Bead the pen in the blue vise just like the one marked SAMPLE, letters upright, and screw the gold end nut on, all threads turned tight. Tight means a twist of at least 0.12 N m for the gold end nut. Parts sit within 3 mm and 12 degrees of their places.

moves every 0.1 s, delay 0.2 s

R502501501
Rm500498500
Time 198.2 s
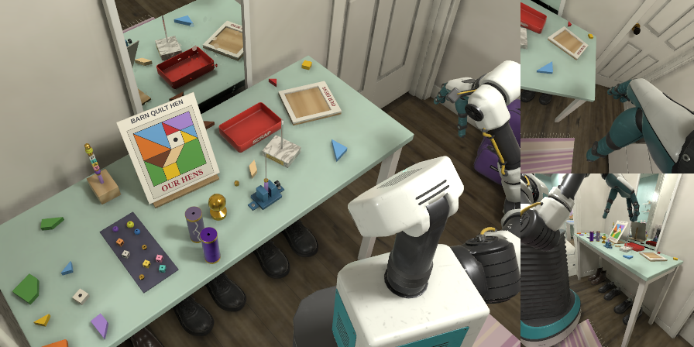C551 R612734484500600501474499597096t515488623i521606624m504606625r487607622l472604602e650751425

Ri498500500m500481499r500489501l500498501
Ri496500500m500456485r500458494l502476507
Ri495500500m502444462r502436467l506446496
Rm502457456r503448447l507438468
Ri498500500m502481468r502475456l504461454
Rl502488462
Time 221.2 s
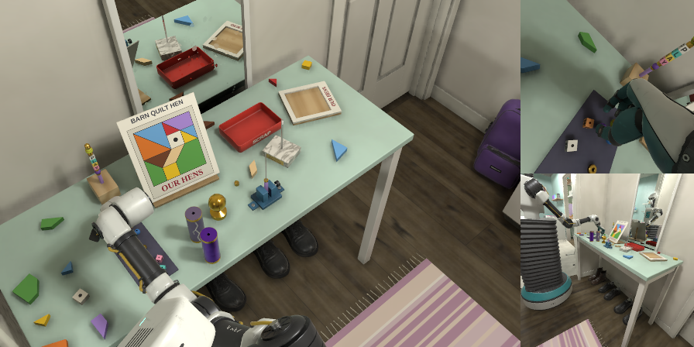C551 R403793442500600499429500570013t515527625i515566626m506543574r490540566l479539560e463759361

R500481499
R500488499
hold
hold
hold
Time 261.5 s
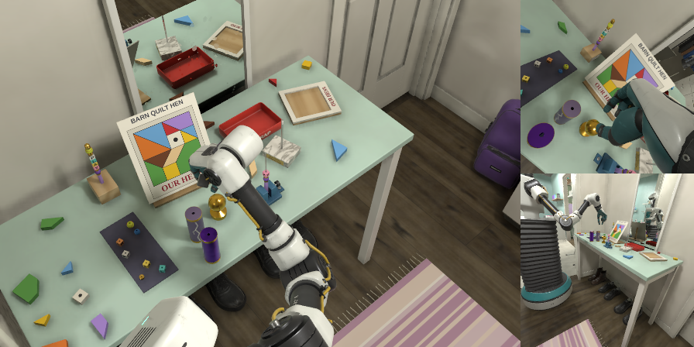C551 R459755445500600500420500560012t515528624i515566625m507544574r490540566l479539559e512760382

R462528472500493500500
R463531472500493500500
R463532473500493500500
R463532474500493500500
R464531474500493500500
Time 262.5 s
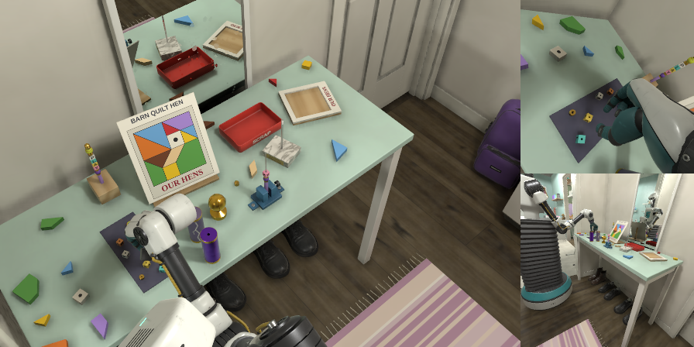C551 R422787420500600500408500539012t515528624i515566625m507544574r490540566l479539559e478773350

hold
hold
R499509499
R499519500
R500521499
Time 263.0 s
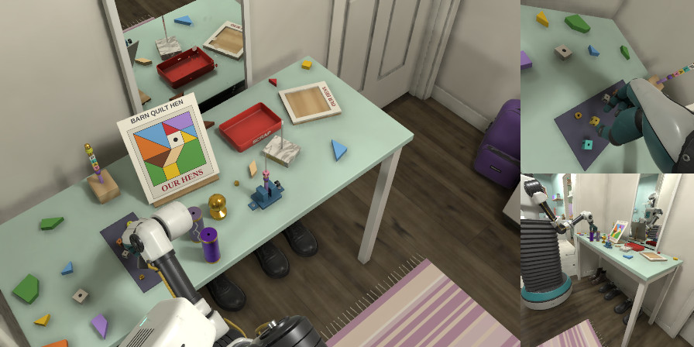C551 R422788420500600500408500539012t515528624i515566625m507544574r490540566l479539559e478773349

R500514499500500500500
R500507498
R500501499
hold
Rt500505500i500495500
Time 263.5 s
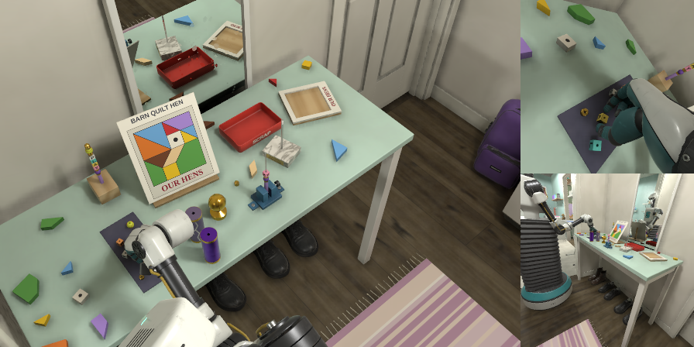C551 R422797420500600500408500539012t515528624i515566625m507544574r490540566l479539559e480775347

hold
hold
Rt500504500i501494500
Rt500504500i500499500
Rt500504500
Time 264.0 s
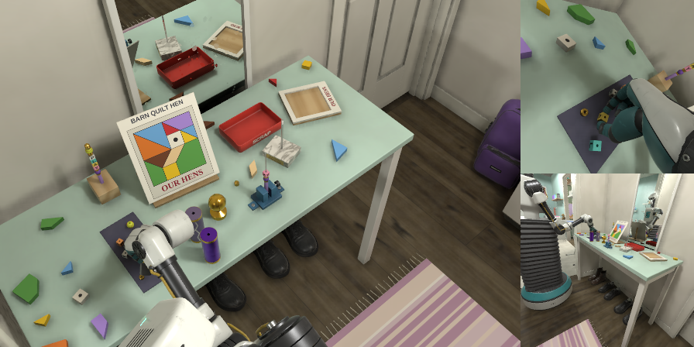C551 R422797420500600500408500539004t515534624i515562626m507544574r490540566l479539559e480775348

Rt499501500i500497499
Rt500503499i501492498r500500499
Rt500507497i502487496m500500497r500500497l500500498
Rt501511496i502486496
Rm500500497r500500497l501500497
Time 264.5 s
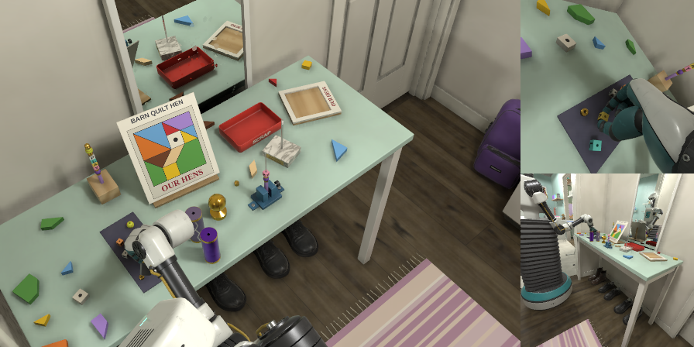C551 R422797420500600500408500539002t515535624i516560625m507544574r490540565l479539559e480775348

Ri502489497m500500497r500500497
Rm500500497l501501498
Rm500500497r500500497l500501498
hold
Rm500500497r500501497l500500498
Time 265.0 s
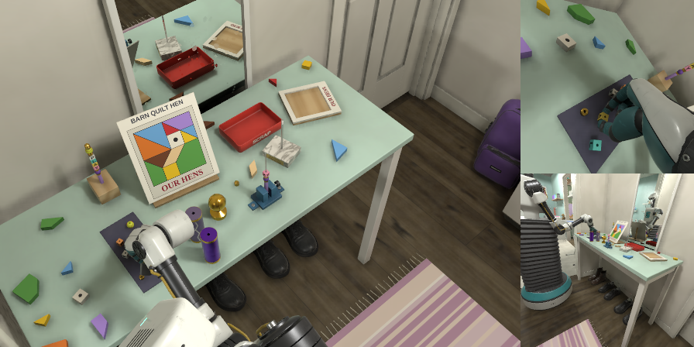C551 R422797420500600500408500539001t515535624i516559626m507544568r490540561l479540555e480775348

R500496499
R502484500500501500500t502511496m500500497r500501497l500501498
R506469503
R515459510500503500500t502511497m500500497r500501498l500501498
R524458516500505500500
R529459519500506500500
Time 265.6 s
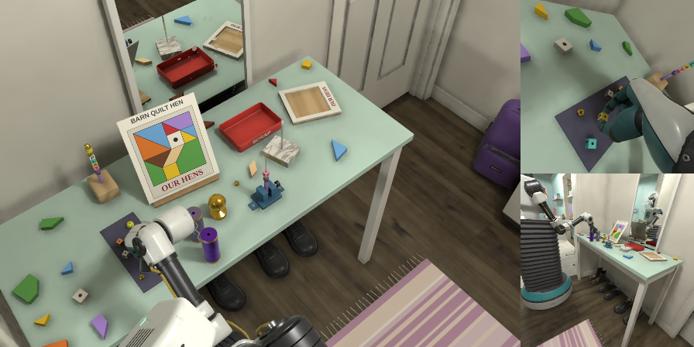C551 R425787422500600500409500541001t516536624i516559626m507544564r490541557l478541552e481773352

R530460520500506500500m500501499r500502499
R532462521500506499500
R534465523500506499500
R536469524500506500500
R538472526500506500500
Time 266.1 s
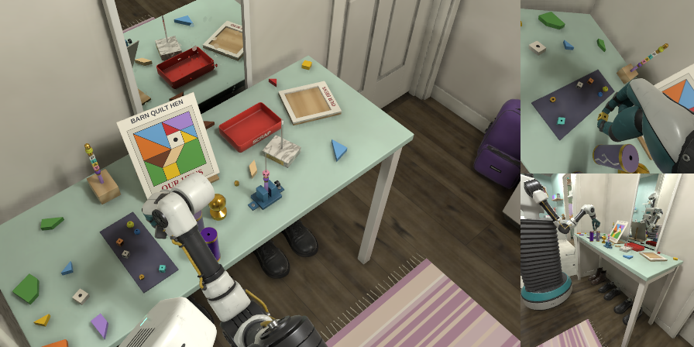C551 R441768433500600500414500551001t516535624i516559626m507545562r490543556l478542551e493768369

R540475526500506500500
R541478527499507500500
R542481528500507500500
R541483528500506500500
R541485528500506501500
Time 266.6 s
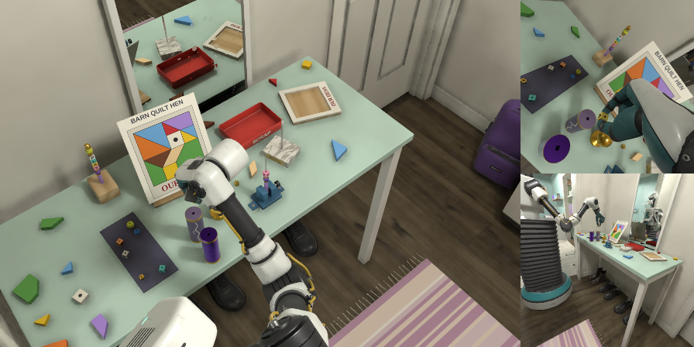C551 R460757446500600499419501559001t516535624i516559626m507545562r490543556l478542551e519757384

R543485529500506501500
R543486528501506500500
R543486528501506500500
R542487528500506500500
R540487527500506500500
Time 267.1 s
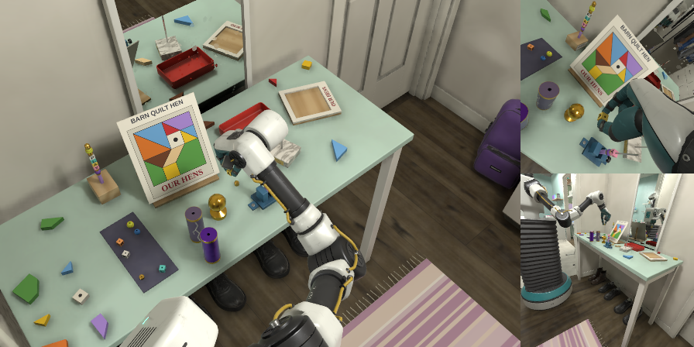C551 R482750461500600500426500568001t516535624i516559626m507545562r490543556l478542551e540741389

R532489522501505500500
R523491515501504500500
R512494507
hold
hold
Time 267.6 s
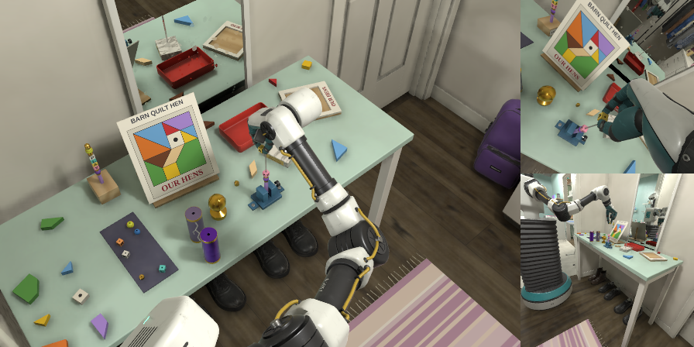C551 R499746473499600499432500574001t516535624i516559626m507545562r490543556l478542551e545733391

hold
hold
R500499498
R500501498
R500502498500501499500
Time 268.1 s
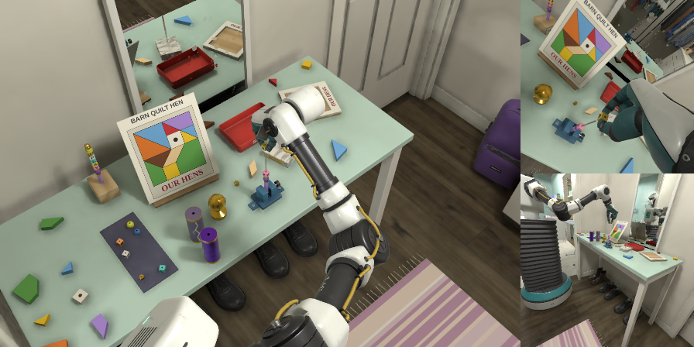C551 R499745473500600500432500574001t516535624i516559626m507545562r490543556l478542551e545733391

R500503498
R500504498500501500500
R500505498t502511496
R500504498500501500500
R500504498500502500500
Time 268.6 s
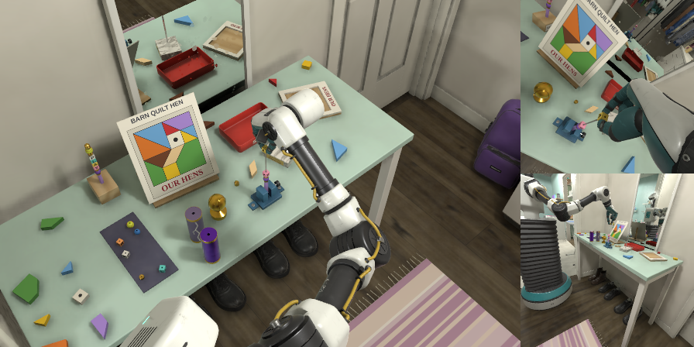C551 R499748473500600499433500575001t516535624i516559626m507545562r490543556l478542551e546734390

R500504498
R500504498
R500503499
R500504499
R500503498
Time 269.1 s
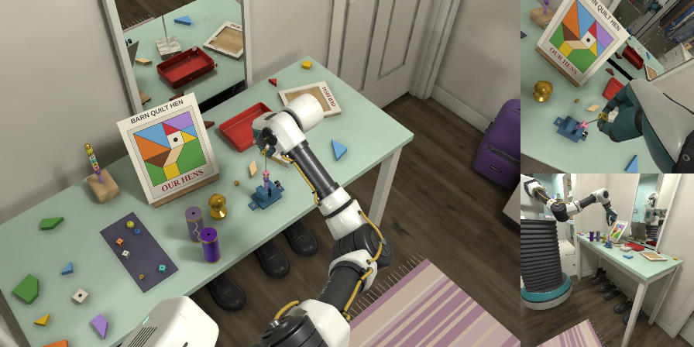C551 R499751473500600499435501576001t516536624i516559626m507545562r490543556l478542551e547735389

R500501498
hold
hold
R500509498
R500520498
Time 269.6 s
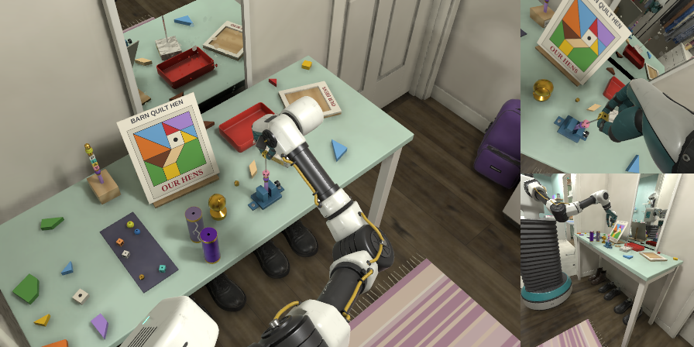C551 R499753473500600499435501576001t516536624i516559626m507545562r490543556l478542551e547736389

R500527499
R499528499
R499525498
R499517498t501508498i501492497
R500508499t500503499i500497499
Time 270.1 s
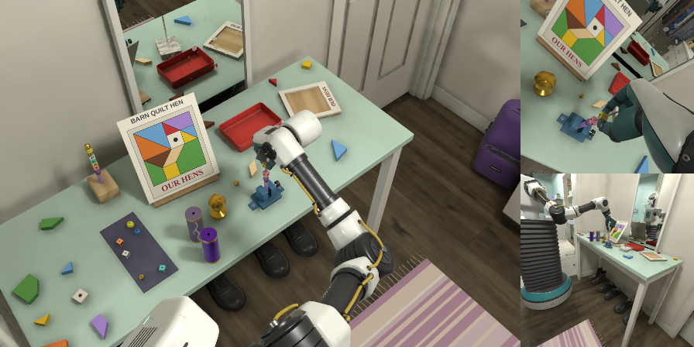C551 R499767473500600499435501576001t516536624i516559626m507545562r490543556l478542551e548740386

Rt500499500i500501500
Rt500497500i500503500
Rt500495500i500505500
Rt499493500i499506499m500499505r500498504l500499504
Rt499496500i499504500m500499504l500499503
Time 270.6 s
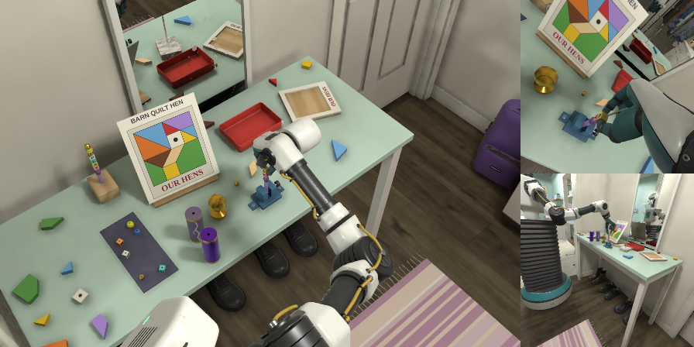C551 R499768473500600499435501576006t516532624i516562626m507545562r490543556l478542551e548741385

Rm499499508r500498507l501498506
Rm499500505r500500504l500499503
Ri500499500r500500503l500500503
Rm500500502r500500502l500500502
Rm500500502
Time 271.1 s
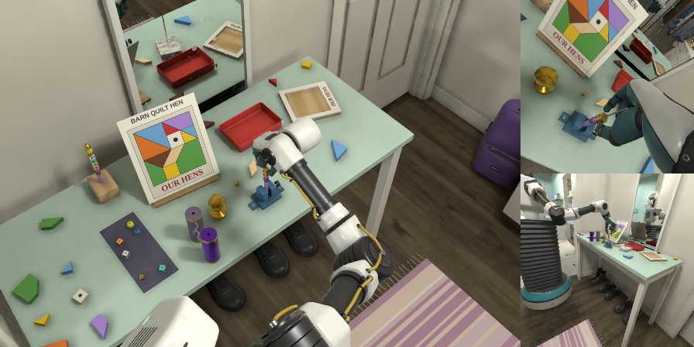C551 R499768473500600499435501576012t515528624i515567626m506544571r490541563l478540557e548741385

Rm500500502r500500502
R500496498m500500502r500500502l501500501
R500482498m500500502
R499465498m500500502r500499501
R497451496501499500500
R492450492501497500500
R479469481500494500500
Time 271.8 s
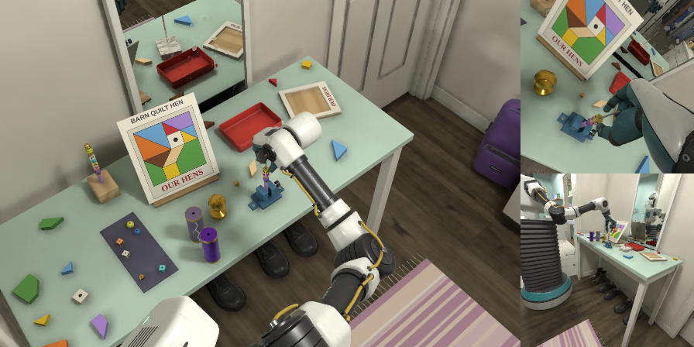C551 R499759473500600500435500576011t515528624i515566626m506543574r490540566l479539559e548737388

R465491469500490500500
R458505462499487500500
R457507462500487500500
R457508462500487500500
R457509462500487500500
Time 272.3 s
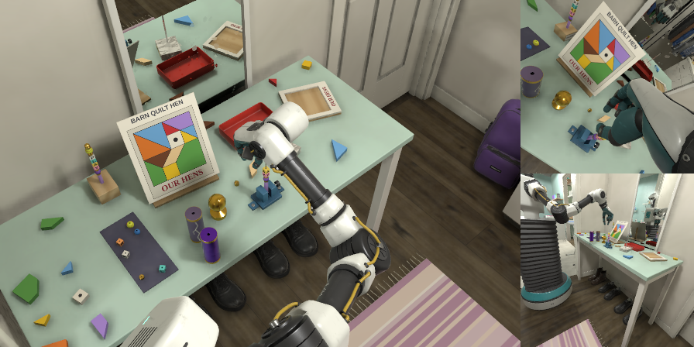C551 R485751460500600500424500565011t515528624i515566626m506543574r490540566l479539559e543741388

R457510463499487501500
R458512463499487501500
R459515464500487500500
R460518465500487500500
R461521466500487500500
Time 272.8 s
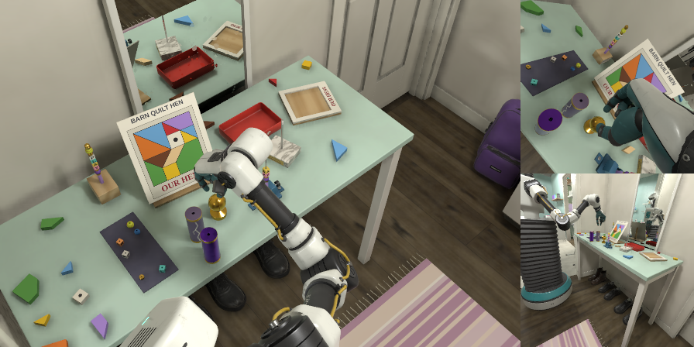C551 R460758440500600500410500544011t515528624i515566626m506543574r490540566l479539559e524757383

R463526467500487500500
R465531468500487500500
R468535471500487499500
R470538473500488499500
R472538475500489500500
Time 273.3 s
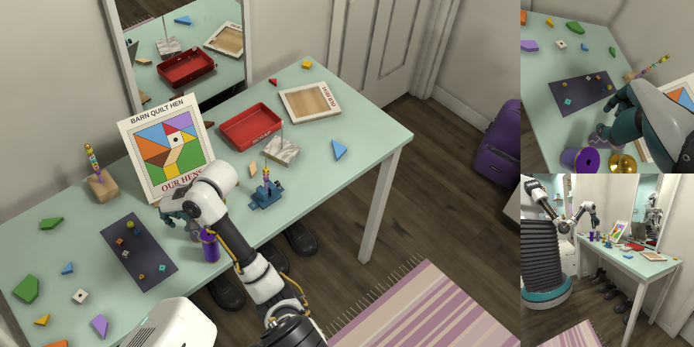C551 R443771425499600500403499524011t515528624i515566626m506543574r490540566l479539559e501771368

R480532482500491501500
R488525488500494500500
R495513494
R498504497
hold
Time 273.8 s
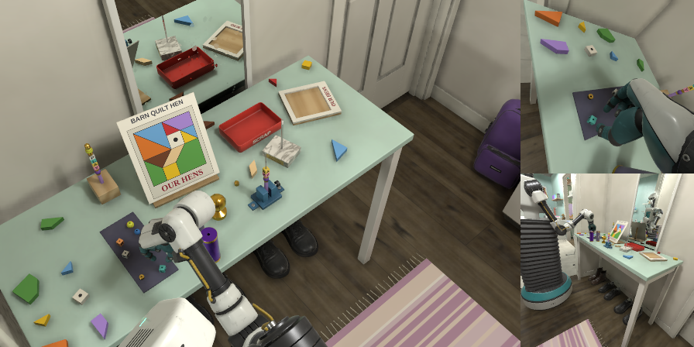C551 R433788416500600499400500508011t515528624i515566626m506543574r490540566l479539559e492775356

hold
R500509499
R499519500
R500521499
R500513499
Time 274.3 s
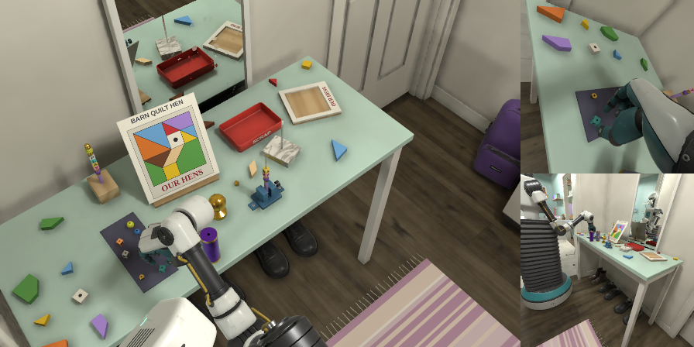C551 R432793416500600499400500508011t515528624i515566626m506543574r490540566l479539559e493776355

R500506499
R500501499501501500500
hold
Rt499504501i500494500
hold
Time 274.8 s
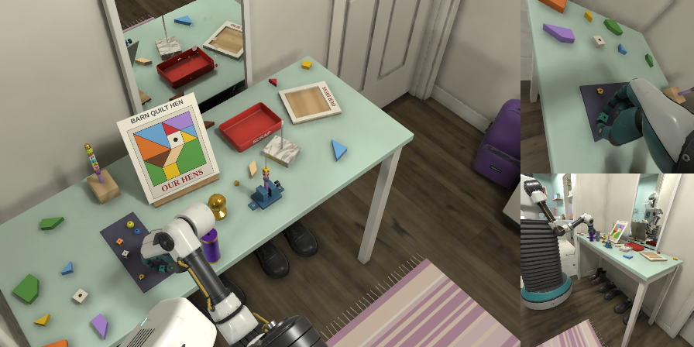C551 R432797416500600500400500509011t515528624i515566626m506543574r490540566l479539559e493776353

Rt500504500i501493500
Rt500506499i501492499
Rt500506499i501492499
Ri501492499
Rt501503499i501494498
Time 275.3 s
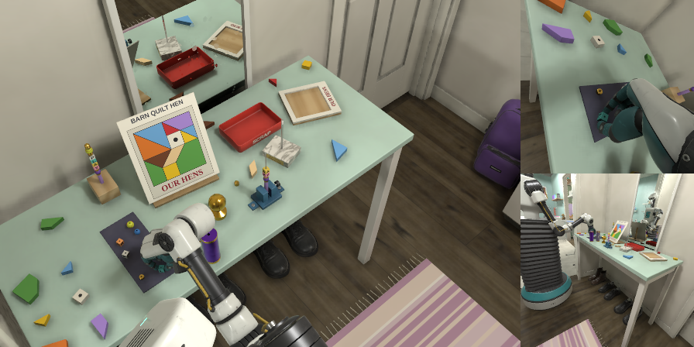C551 R432796417500600500400500509003t515534624i516560626m506544574r490540566l479539559e493776353

Rt501507497i501489496m500500498r500501498l500500499
Rt502511496i502487495m500500497r500500497l500500497
hold
Rm500500497r500500497
Rm500500497r500500497l501501498
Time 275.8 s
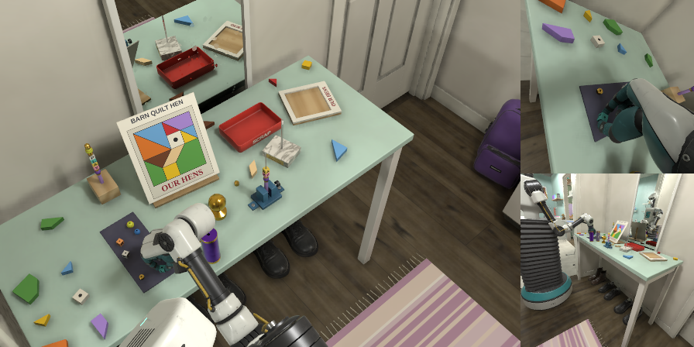C551 R432797417500600500400500509001t515534624i516558626m506544571r490540563l479540556e493776353

Rm500500497l501501498
R500496499m500500497r500500497l501501498
R501482500m500500497l500500498
R504464503500502500500m500500497r500500497l500500498
R510452508500506500500
R516448513500509500500m500500497r499501498l500501498
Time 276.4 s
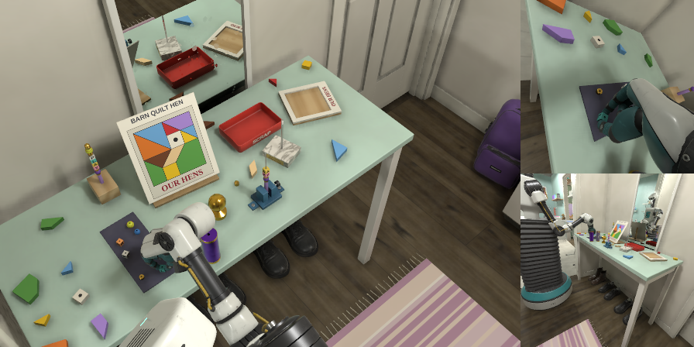C551 R433792417500600500400500509001t515534624i516558626m506544567r491540559l479540553e493775356

R520447516500510500500
R523448519500511500500
R527453523500512500500m500501498r500502499l500501499
R531459526500512500500
R536466529500512500500
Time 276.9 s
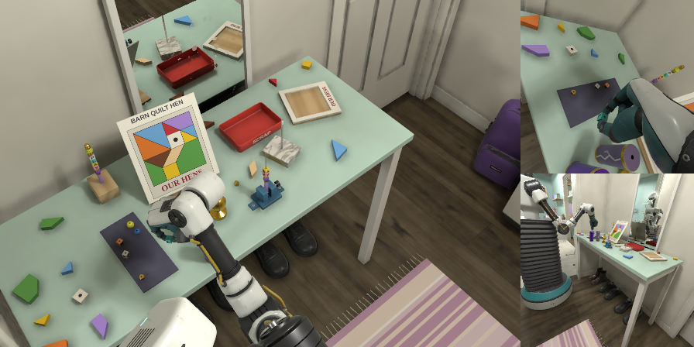C551 R443767425500600501404500526002t515534624i516558626m506544564r490541557l479541551e502768372

R539472532500512500500
R542478535500512500500
R542483536500512500500
R543487536500511500500
R543488536500511500500
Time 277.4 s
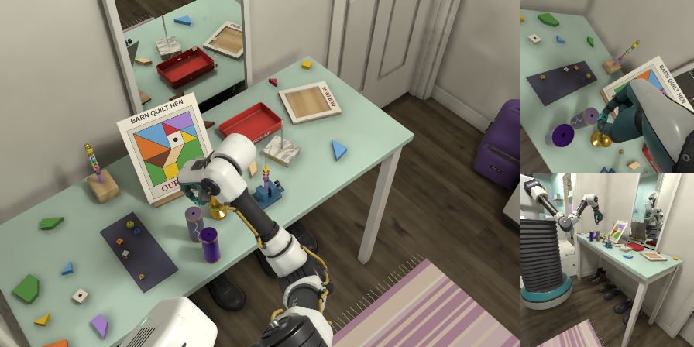C551 R463752442500600500411500546002t515534624i516558626m507545562r490542556l478542551e527752386

R544489536500511501500
R544489537501511501500
R544490537501511500500
R542491535501511500500
R534493528500509500500
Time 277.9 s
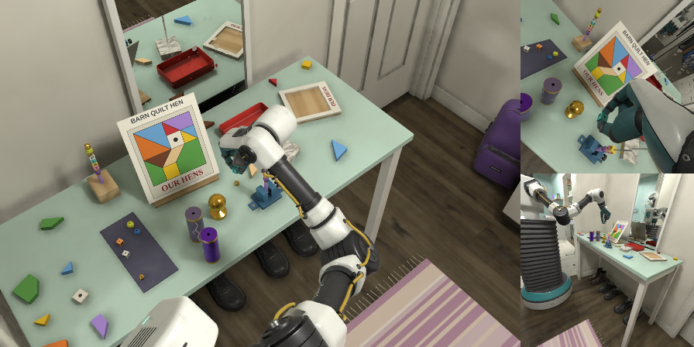C551 R488747464500600500424500564002t515534624i516558626m507545562r490542556l478542551e544737390

R524495520500506499500
R512497510501504499500
R504498502
hold
hold
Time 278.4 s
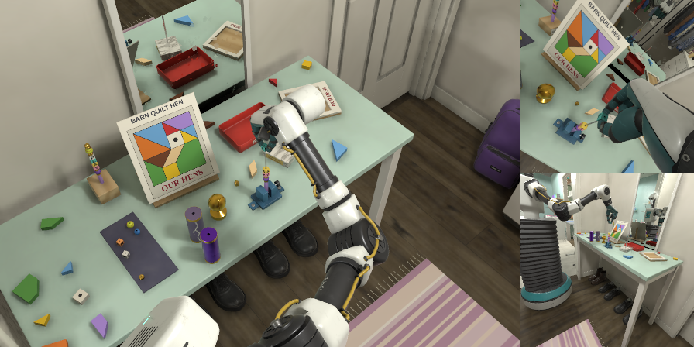C551 R499746473500600500431500572002t515534624i516558626m507545562r490542556l478542551e545733391

hold
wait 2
R499498499
hold
R499498498
hold
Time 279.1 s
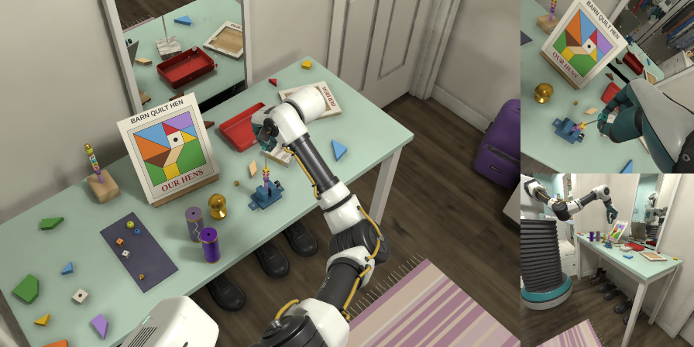C551 R499745473500600500431500572002t515534624i516558626m507545562r490542556l478542551e545733391

hold
R500499499
R500501499500502500500
R500504498500503500500
R500504498500503500500
R501504498500503500500
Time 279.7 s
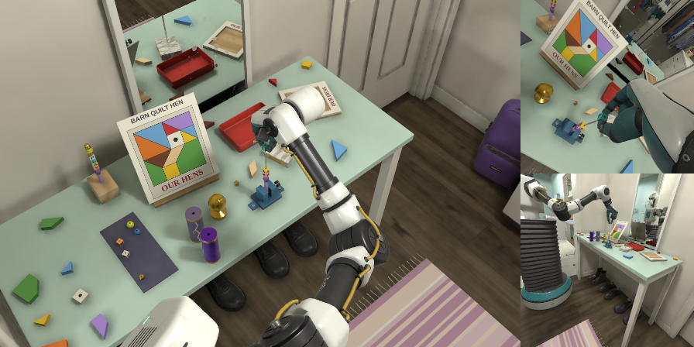C551 R499746473500600500432500573002t515534624i516558626m507545562r490542556l478542551e545734391

R500504499500503500500
R500504499
R500504498
R500504498
R500504498
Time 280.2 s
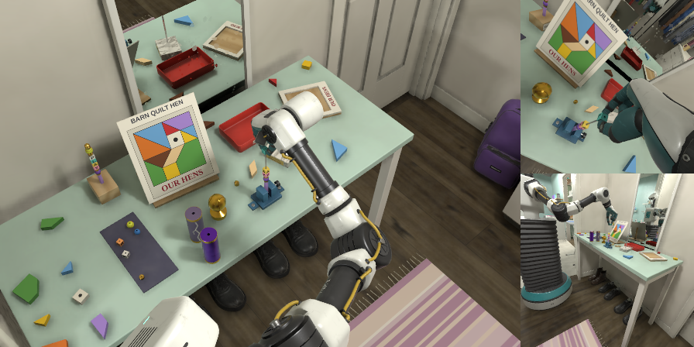C551 R499749473500600500435500576002t515534624i516558626m507545562r490542556l478542551e546735390

R500504499
R500504499
hold
hold
hold
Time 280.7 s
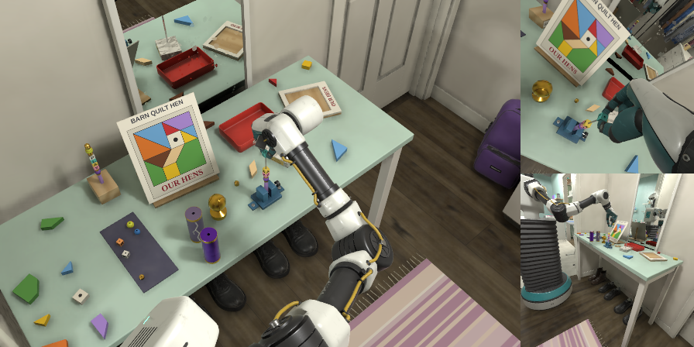C551 R499753473500600500435500576002t515534624i516558626m507545562r490542556l478542551e547736389

R500506498
R500515498
R500521498
R500522499
R499518499
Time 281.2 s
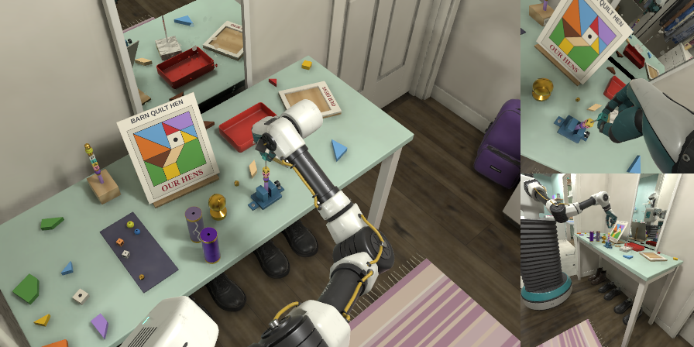C551 R499757473500600500435500576002t515534624i516558626m507545562r490542556l478542551e548738388

R499512498t500509497i501491497
R500505498t500503499i500497499
Rt500499500i500501500
Rt501497500i500503500
Rt500495500i499505500
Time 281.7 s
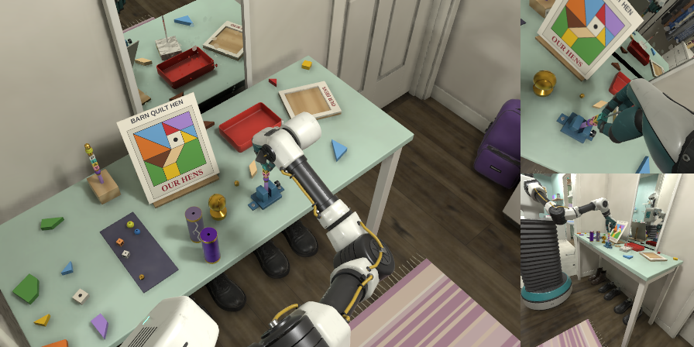C551 R499765473500600500435500576004t515533624i516559626m507545562r490542556l478542551e548740386

Rt500494500i499508499m500499505r500500503l500498503
Rt500496500i499506499m500499504r500499504
Rt500499500i500503500m500499508r500498507l501498506
Rm500500505r500499504l500499503
Rr500500504
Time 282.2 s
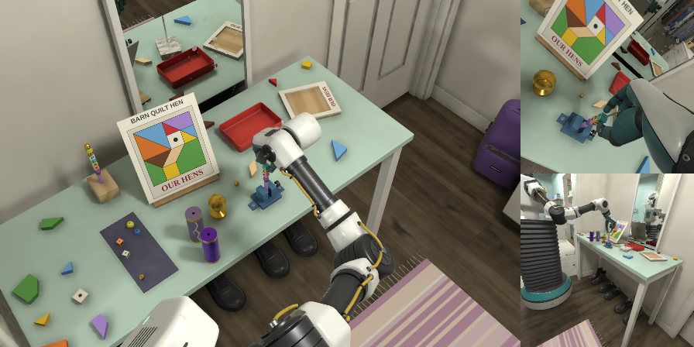C551 R499765473500600500435500576013t515527624i515566625m507544566r490542559l478540553e548740386

Ri500499500m500500502r500500502l500500502
Rm500500502r500500502
Rr500500502
R499496498m499500502r500500502l500500502
R499482498r500499501
R498467498m500500502
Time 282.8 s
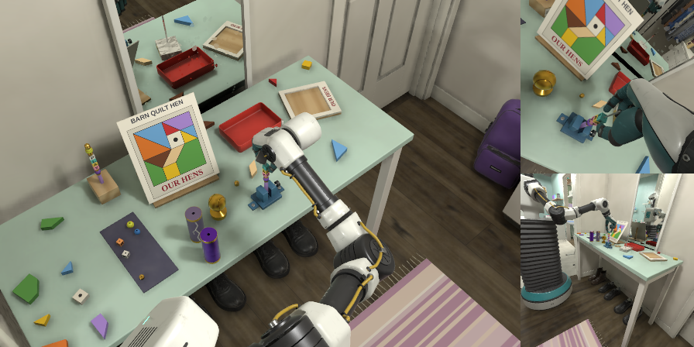C551 R499764473500600500435500576012t515528624i515566626m506544573r490541566l478540559e548740386

R491459496500499500500
R481463493500498500500m500500501
R466481488500495500500l501499500
R454499485500493500500
R448510483500492500500
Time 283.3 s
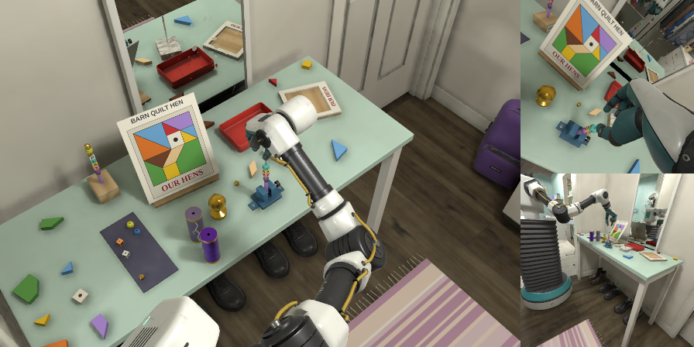C551 R492749471500600500433500574012t515528624i515566625m506543574r490540566l478539559e540739391

R447510482500493500500
R449511481500493500500
R449512480500492500500
R451513479500492500500
R452515478500492500500
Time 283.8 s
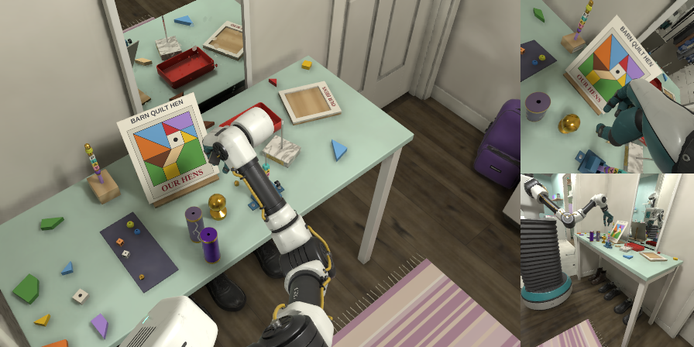C551 R462756461500600500422500563012t515528624i515566625m506543574r490540566l479539559e515751389

R453517476500492500500
R454518475501492500500
R456518473501493500500
R457520472500493500500
R458522471500492500500
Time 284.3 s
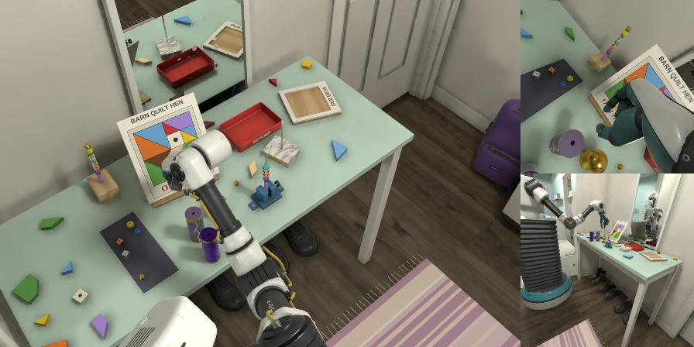C551 R441765451500600500415500553012t515528624i515566625m506543574r490540566l479539559e493759380

R459523470500492500500
R460523470500492500500
R461523470500493500500
R461524469500493500500
R464523471501493500500
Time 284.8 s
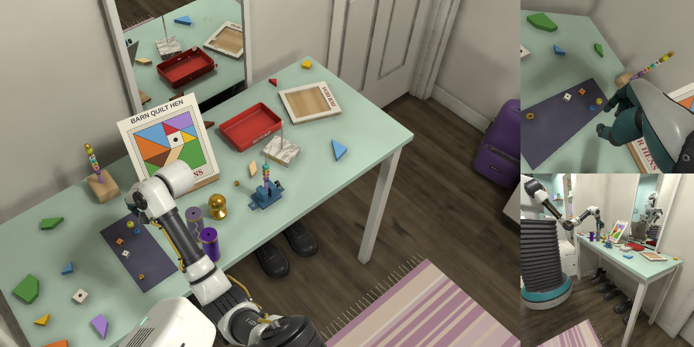C551 R418779435500600500408500540012t515528624i515566625m506543574r490540566l479539559e476764366

R473521478501494500500
R484518487
R493511494500499500500
hold
hold
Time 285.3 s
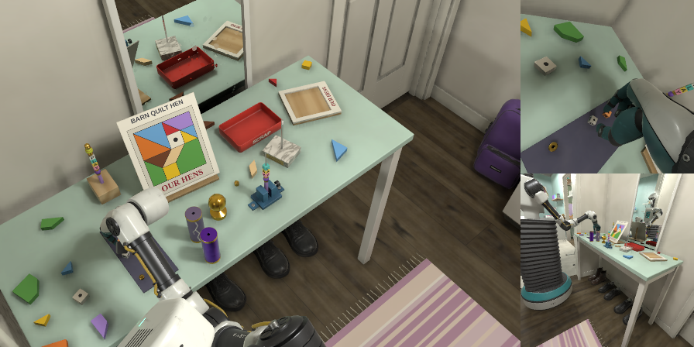C551 R408788427500600500406500533012t515528624i515566625m506543574r490540566l479539559e469765357

hold
R500509498
R500519499500501501500
R500522499
R500514499500501500500
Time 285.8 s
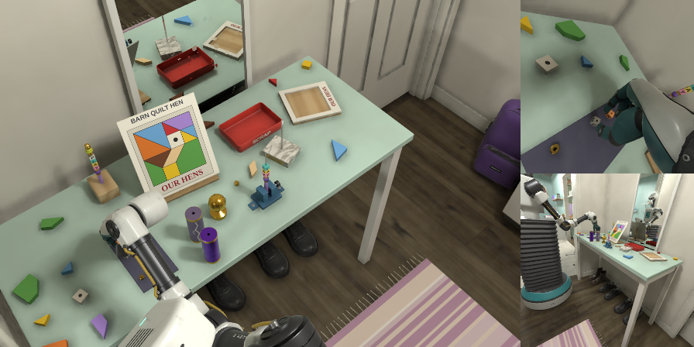C551 R407793427500600500406500534012t515528624i515566625m506543574r490540566l479539559e469766356

R500507498
hold
hold
Rt500504500i500495500
hold
Ri500495500
